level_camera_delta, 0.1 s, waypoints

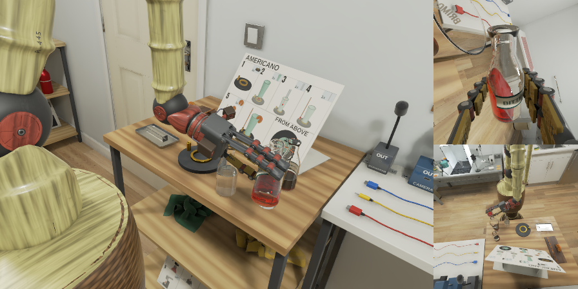R 137 372 518, 82 31 -48, 11 -91 -41, 54. Base. Camera 535, 3 50 86, 100 -6 0

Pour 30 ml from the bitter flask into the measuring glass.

R492507505516506491490 B500500500
